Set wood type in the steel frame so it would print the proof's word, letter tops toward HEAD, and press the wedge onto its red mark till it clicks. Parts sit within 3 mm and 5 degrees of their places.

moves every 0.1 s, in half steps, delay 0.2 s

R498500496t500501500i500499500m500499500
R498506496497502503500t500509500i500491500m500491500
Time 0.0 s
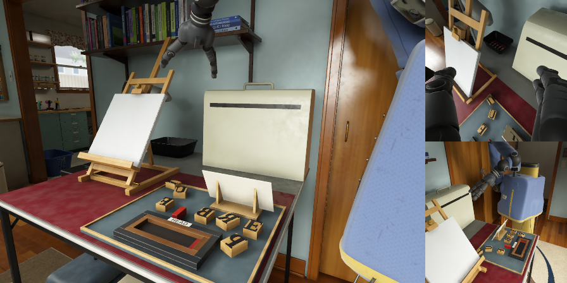C511 R480473461475563574597511523152t500408677i515590678m485590678e601385422

R499512492490506508500t500512500i500488500m500488500
R498524490482510518500t500511500i500489500m500489500
R497538486473512528500t500509499i500490499m500490499
R497552486463514537500t500507500i500489500m500489500
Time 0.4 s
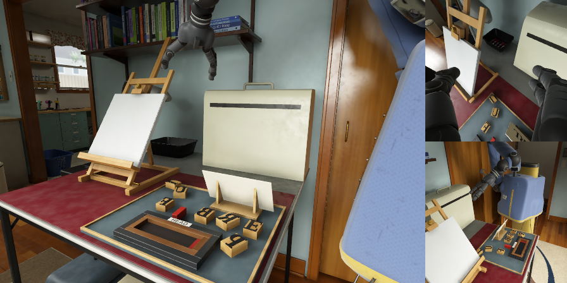C511 R479476460473566570596520518137t500419677i515579679m485579679e601386427

R495564483453518543500t500506500i500489500m500489500e530528660
R494572481443524547500t500506500i500489500m500489500e533542677
R494576479438526544500t500507500i500489500m500489500e531558682
R493578477436530539500t500507500i500489500m500489500e525574680
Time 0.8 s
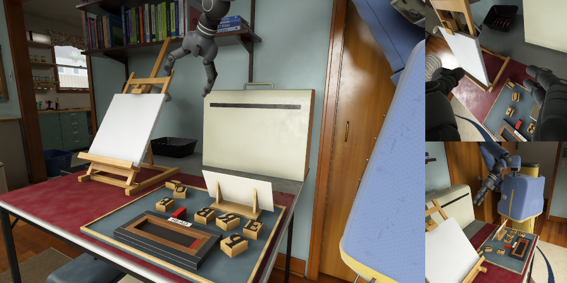C511 R478489457460576551586551492116t500428677i515566678m485566678e605390454

R492580475434532533500t500508500i500489500m500489500e520588671
R492582475433536525500t500508500i500489500m500489500
R492584475433540516500t500509500i500495500m500495500
R489588474438542508500t500509500i500495500m500495500
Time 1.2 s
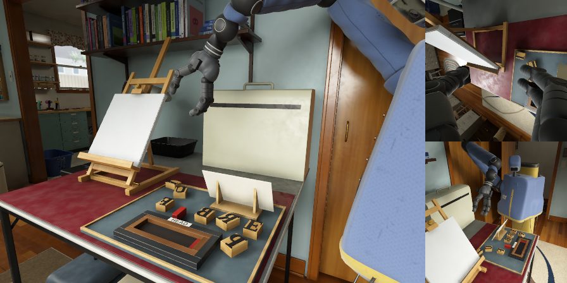C511 R476507452448582524563555445094t500437677i515553678m485553678e607406485

R488594475441544498500t500509500i500496500m500496500e480606599
R488598477447546487500t500509500e467598574
R488600477456546477500t500499500e454592551
R488604477466544470500t500503499i500495499m500495499e438586527
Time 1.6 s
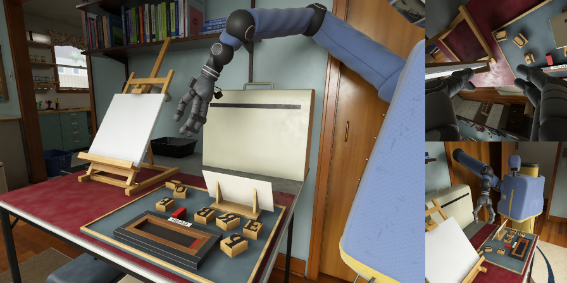C511 R474527447454589504536523410078t500447677i515548678m485548678e599426502

R489606479475540465500t500501500i500499500m500499500e427578506
R491606482486536460500t500507500i500497500m500497500
R490608487495532461500t500503500i500502500m500502500
R493598488501524465500
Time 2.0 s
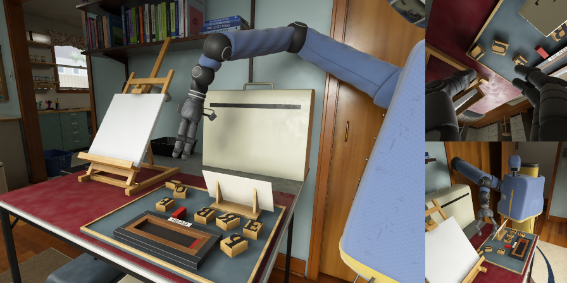C511 R473550443478597496508498400073t500450677i515545678m485545678e581441500

R494584491506514472500
R498562494506508483500e457532474
R498544496505504491500
R500524500503502497500
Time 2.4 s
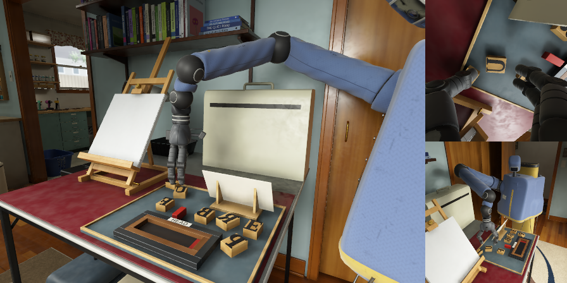C511 R472568441498600499495499400073t500452677i515547678m485547678e565450490

hold
hold
hold
hold
R500502496
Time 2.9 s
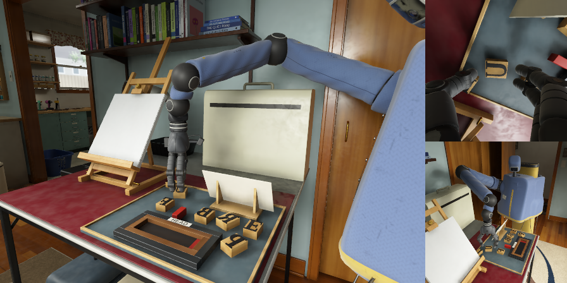C511 R472571441500600500494500400073t500452677i515547678m485547678e563452489

R500502494
hold
hold
R499504498t500501500i500499500m500499500
R502514499t500505500i500495500m500495500
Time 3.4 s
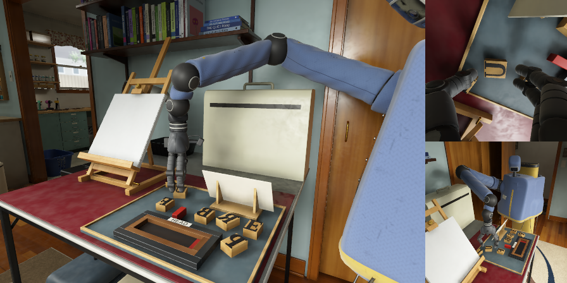C511 R472571441500600500494500400073t500452677i515547678m485547678e563452488

R502524499
R502528499t500505500i500495500m500495500
R502526499t500505500i500495500m500495500
R501518497t500505500i500495500m500495500
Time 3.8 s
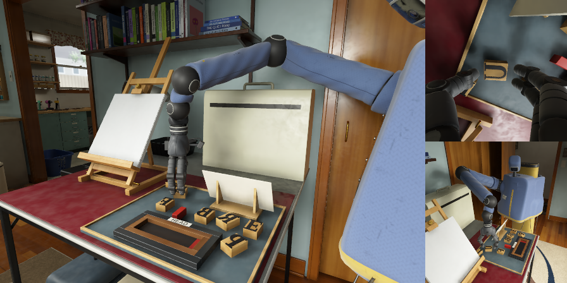C511 R472575441500600500494500400064t500456677i515543678m485543678e562454489

R499510498t500505500i500495500m500495500
Rt500505500i500495500m500495500
Rt500505500i500495500m500495500
Rt500505500i500495500m500495500
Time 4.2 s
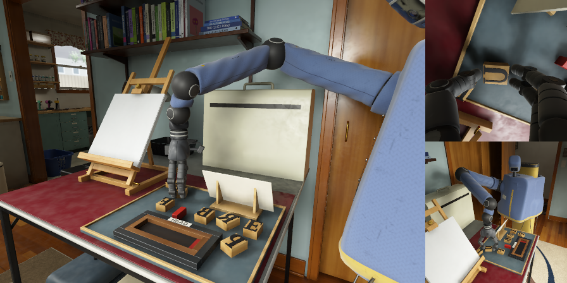C511 R472578441500600500494500400053t500462677i515537678m485537678e562456490

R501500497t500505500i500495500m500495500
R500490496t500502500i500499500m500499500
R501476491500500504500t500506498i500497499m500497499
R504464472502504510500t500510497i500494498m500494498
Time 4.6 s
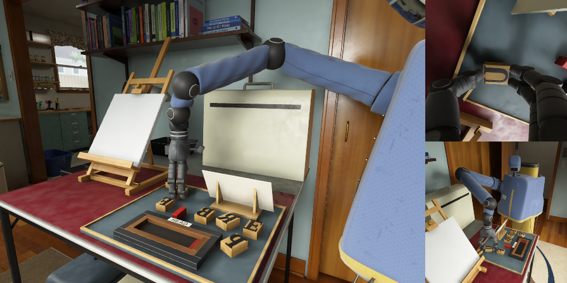C511 R472577441500600500494500400048t500464677i515534678m485534678e562455490

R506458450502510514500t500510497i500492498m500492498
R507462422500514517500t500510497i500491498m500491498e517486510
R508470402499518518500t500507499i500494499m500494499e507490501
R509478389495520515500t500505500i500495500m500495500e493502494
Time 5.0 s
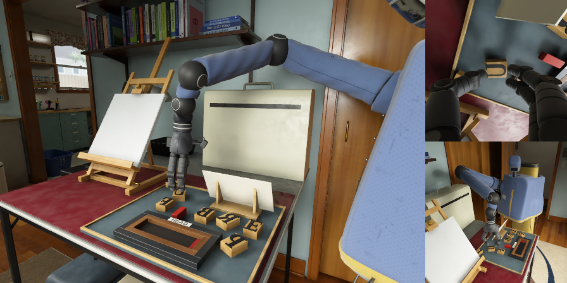C511 R473568429488599501486500401031t500474674i515527676m485527676e564451490

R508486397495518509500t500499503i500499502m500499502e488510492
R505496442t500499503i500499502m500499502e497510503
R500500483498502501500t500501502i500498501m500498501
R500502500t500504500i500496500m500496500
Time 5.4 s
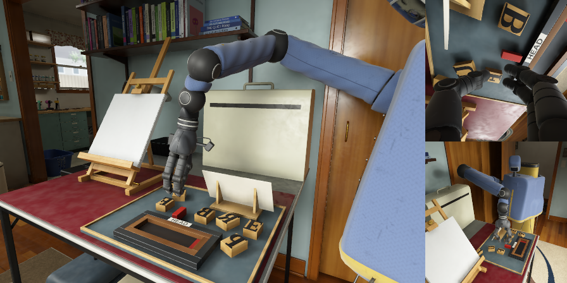C511 R474565412482598501476497403028t500475676i515525678m485525678e561450484

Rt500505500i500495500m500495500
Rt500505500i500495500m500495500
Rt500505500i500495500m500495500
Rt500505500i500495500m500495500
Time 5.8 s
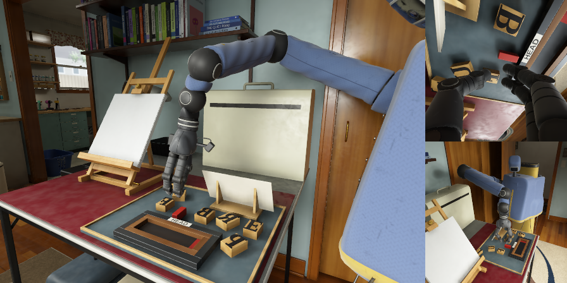C511 R475565412482598500476496403018t500480677i515521678m485521678e561450484

Rt500489500i500509500m500509500
Rt500479500i500518500m500519500
Rt500472500i500527500m500527500
Rt500478500i500522500m500522500
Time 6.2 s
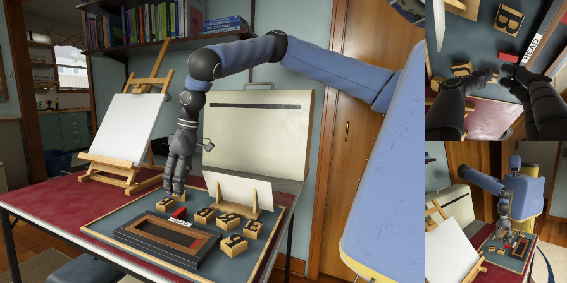C511 R474565412482598500476496403028t500474677i515525678m485525678e561450484

hold
hold
hold
Rt500499500
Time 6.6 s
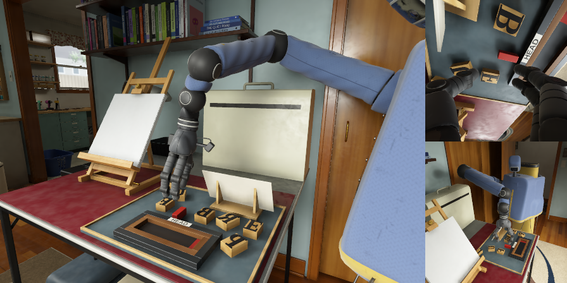C511 R474565412482598500476496403071t500452677i515546678m485546678e561450484

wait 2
R500498506502498504500t500505500i500495500m500495500
R500494517503494507500
R497494536504488505500t500505500i500495500m500495500
R493500552504484500500t500501500i500499500m500499500
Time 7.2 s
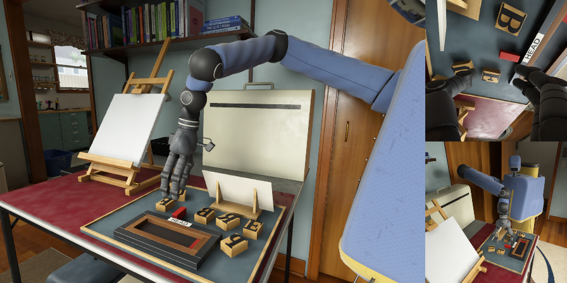C511 R475564414480598501478496403066t500455677i515543678m485544678e563449486

R491508568504480490500t500504500i500497500m500497500
R490514577503478481500t500503500
R489522569503480475500t500504500e501508508
R492526549501484476500t500501500e488510492
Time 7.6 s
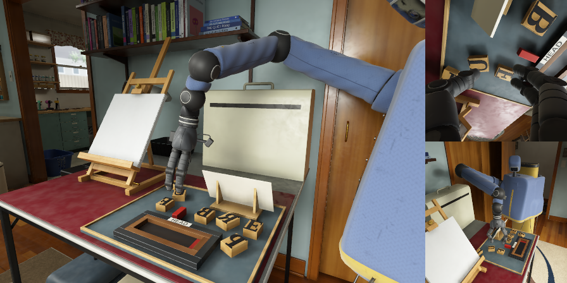C511 R473565429486599501492500400059t500459677i515541678m485541678e566449490

R493526525501490482500
R497524510500496489500
R501516502
R500506500
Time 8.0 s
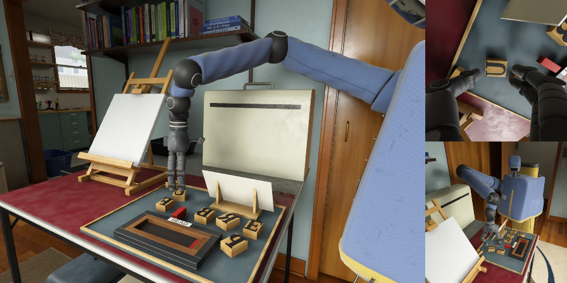C511 R472571436500600500501500400057t500460677i515540678m485540678e562451487

hold
R498500496502500499500
hold
R500504496
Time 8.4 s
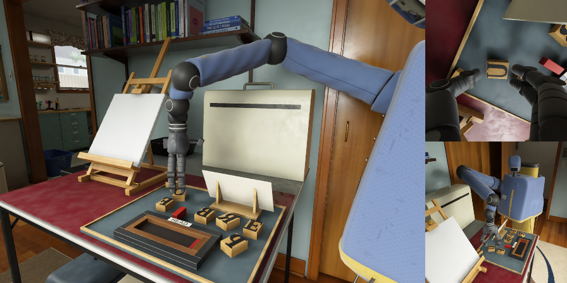C511 R472571437500600500501500400057t500460677i515540678m485540678e562451486

R501512497
R499520498
R498522496
R498520496
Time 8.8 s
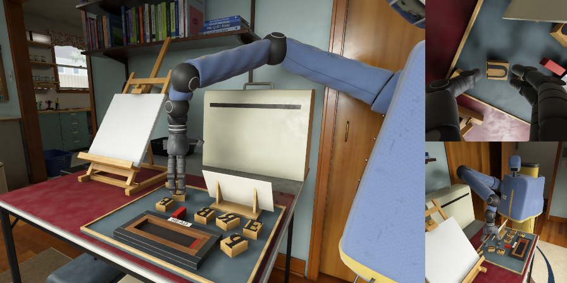C511 R472573436500600500501500400057t500460677i515540678m485540678e561453486

R499516498
R500510500
R500506506
R501502513
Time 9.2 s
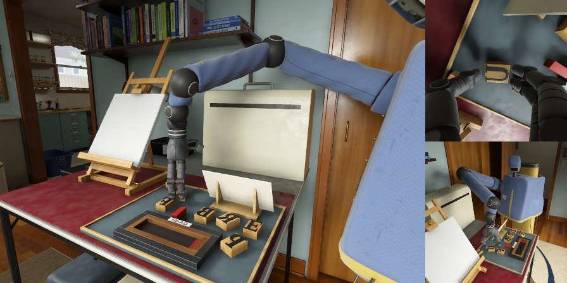C511 R472576436500600500501500400057t500460677i515540678m485540678e560455487

R500502511
hold
hold
hold
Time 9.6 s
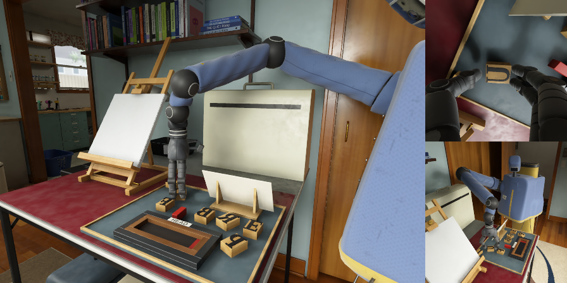C511 R472577439500600500501500400057t500460677i515540678m485540678e561455488

R500502496
R501504491
R500506494500498500500
R500506496
hold
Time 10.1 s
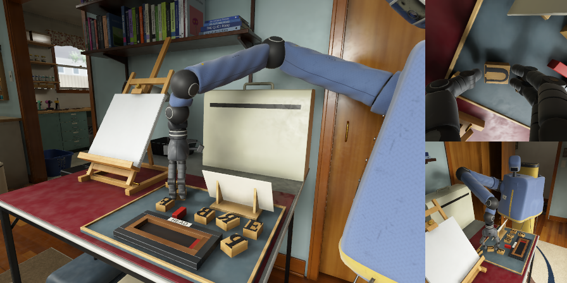C511 R472577438500600500501500400057t500460677i515540678m485540678e560455488

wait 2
R499502498t500506500i500495500m500495500
R499504498
Ri500495500m500495500
Rt500506500i500495500m500495500
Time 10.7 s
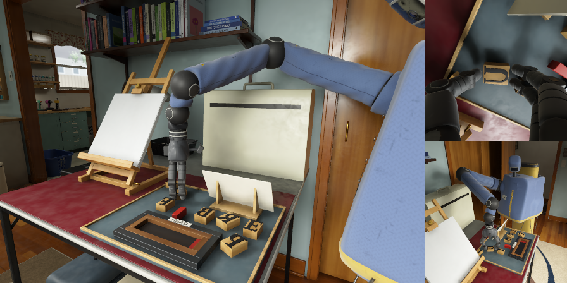C511 R472578438500600500502500400053t500462677i515538678m485538678e560456488

Rt500503500i500499500m500499500
R499500498t500506498i500496499m500496499
R499490498t500510497i500493498m500493498
R500476494501502502500t500510497i500492498m500492498
R503462480501504508500t500511497i500491498m500491498e524480516
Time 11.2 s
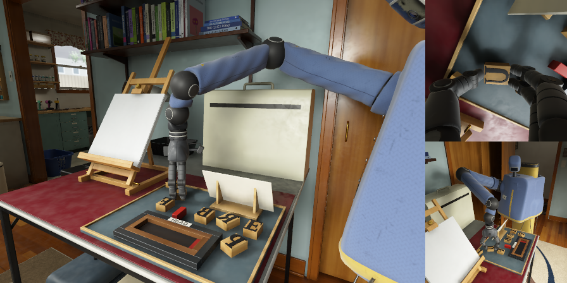C511 R472577438500600500502500400047t500466677i515535678m485535678e560455488

R504454462502508514500
R507456432501516519500
R510468407499522518500
R510480390495524515500e495504498
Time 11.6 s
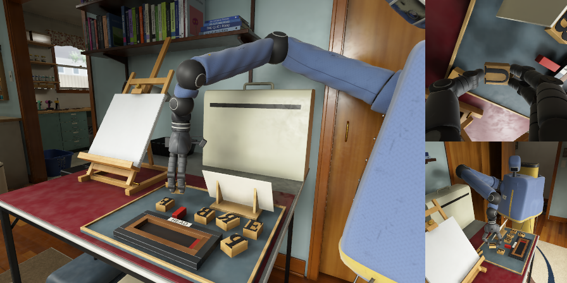C511 R473568430490600501494501400046t500466677i515535678m485535678e564450488

R509488384494524511500e485508489
R511494383491526506500e477516481
R509500384489526500500e471524477
R508504387488524496500e468528474
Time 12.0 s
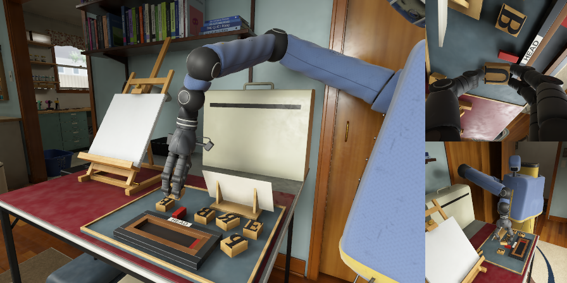C511 R475564406482598500475496403046t500466677i515535678m485535678e558450481

R507506394488522492500e468530474
R505510412488518487500e472534479
R504514429490514485500e475536486
R501518454492510486500e484532498
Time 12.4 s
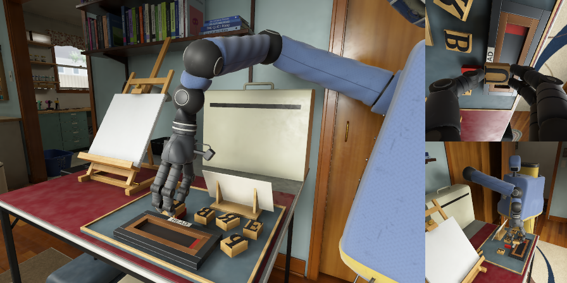C511 R477565383488599495459490409046t500466677i515535678m485535678e549455470

R500520474495506489500
hold
R500504496497500499500
hold
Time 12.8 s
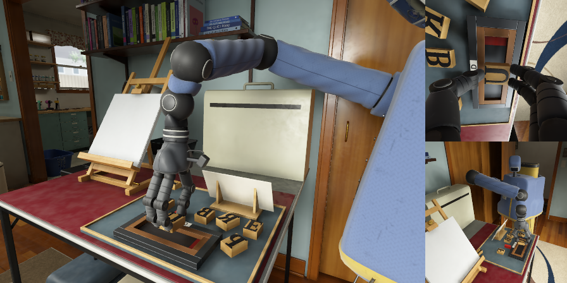C511 R477568377495600491453490412046t500466677i515535678m485535678e545459465

hold
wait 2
R500504500
hold
hold
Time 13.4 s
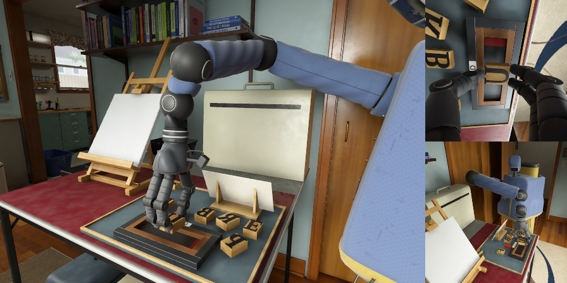C511 R477568376495599490454489412046t500466677i515535678m485535678e545460466

R499502498502500499500
hold
hold
R502514499
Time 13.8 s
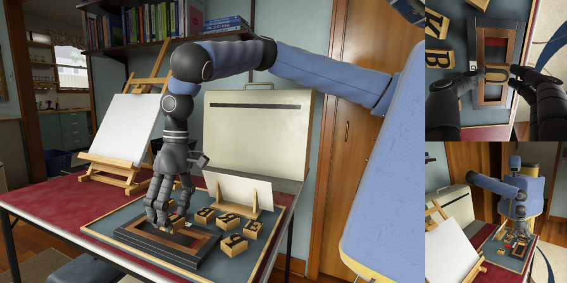C511 R477569377495599491453490412046t500466677i515535678m485535678e545460466

R504524498
R502524499
R499518498
R502510499
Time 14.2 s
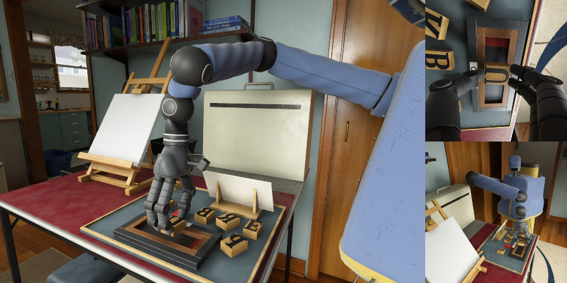C511 R477572377495599491453490412046t500466677i515535678m485535678e544462466

R502506499
R499506498506500498500
R498506496507500497500
hold
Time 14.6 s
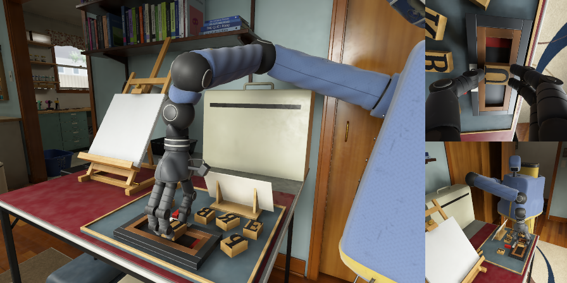C511 R478573377495600491453490412046t500467676i515535678m485535678e543463465

hold
hold
hold
R500490500
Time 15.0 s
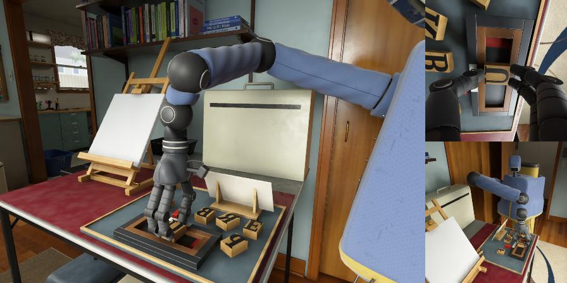C511 R478574377497600494453493412046t500467676i515535678m485535678e543462464

R500478500498500501500
R503474501491500506500
R503478501484500509500
R503488501488500507500
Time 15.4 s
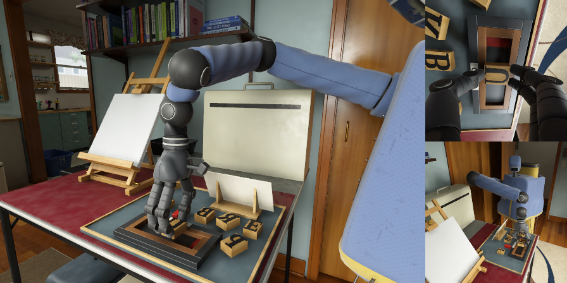C511 R478571377496600492453491412046t500467676i515535678m485535678e545461467

hold
hold
hold
R499512498
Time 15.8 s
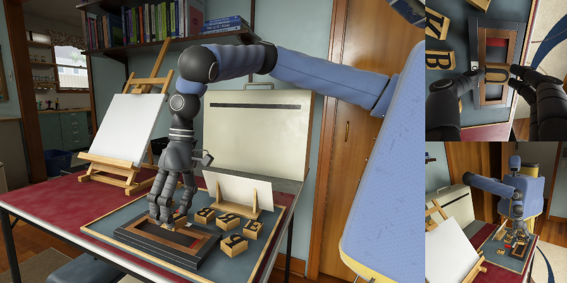C511 R478568378491599486454483413046t500467676i515535678m485535678e547463473

R499522498502500499500
R498522496
R498516496e508506519
R500512500
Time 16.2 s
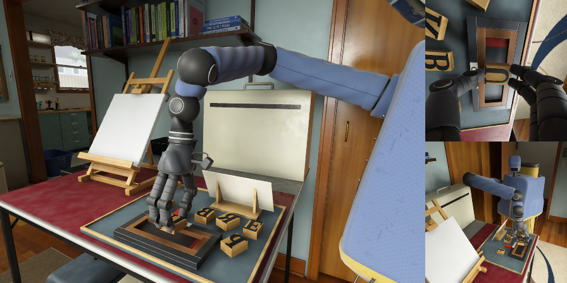C511 R478571378492599486454484413046t500467676i515535678m485535678e546464472

R503508501
R499506498507500495500
R498506494514500492500
R497508493513500495500e489498479
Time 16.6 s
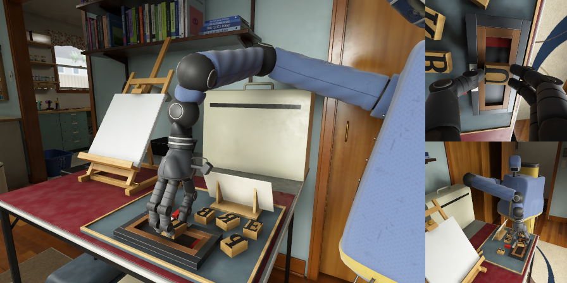C511 R478573378492599487454485413046t500467676i515535678m485535678e545464470

R498508494507500497500e494514500
R498506496504500498500e500514511
hold
hold
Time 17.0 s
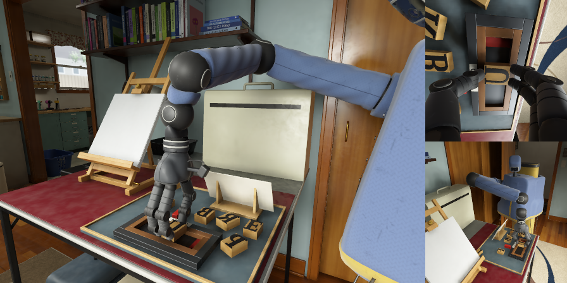C511 R478574377496600494453493412046t500467676i515535678m485535678e542464464

hold
R501502497502500499500
hold
R498502496502500499500
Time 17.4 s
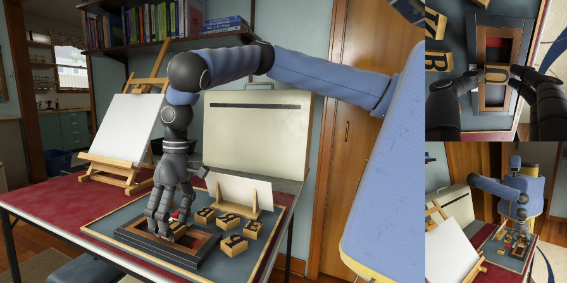C511 R477574377496600495453494412046t500467676i515535678m485535678e542464464

hold
hold
hold
R500502500498500501500t500505499i500495499m500495499
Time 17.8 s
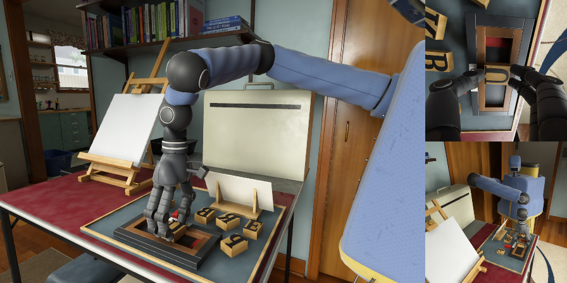C511 R477574377497600496453495412046t500467676i515535678m485535678e542464463

R500502500494500502500t500499500i500499500m500499500
Rt500498500i500502500m500502500e516500534
R500496500t500498500i500503500m500503500e516480517
R499484498t500497500i500504500m500504500e521460509
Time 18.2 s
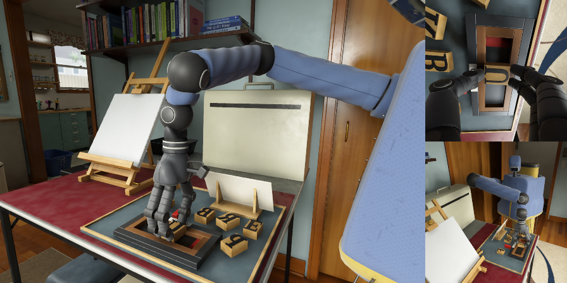C511 R477574377496600493453492412048t500465677i515536678m485535678e543464465

R500472500501498502500t500494500i500504500m500504500e525462518
R501464513500492517500t500495500i500502500m500502500e539468549
R499462524501486534500e556468579
R500470532503480544500
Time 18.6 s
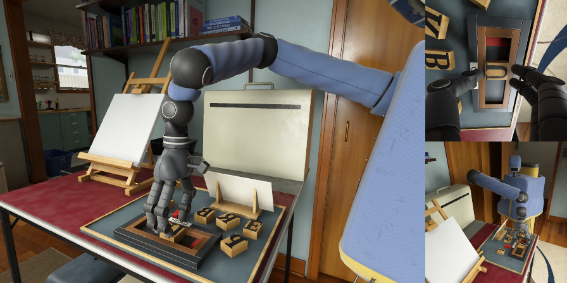C511 R477570378493600493455491411056t500461677i515540678m485540678e547455466

R500482532504478546500e558504600
R501488523504484535500e546518587
R499488513503492523500
R499492503503496512500
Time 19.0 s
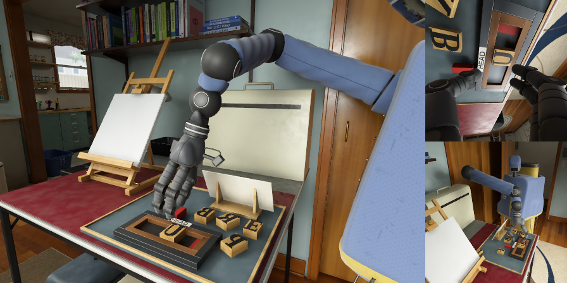C511 R477563385464593492473481406058t500459677i515540678m485540678e556453480

hold
hold
hold
R500502500
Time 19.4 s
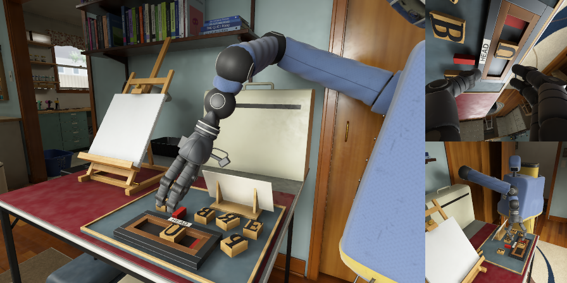C511 R476562386457590492477481405058t500459677i515540678m485540678e558452482

R501502502 B500501500
R503502503 B499503500
R503502503 B498504500
R505502507 B497505500
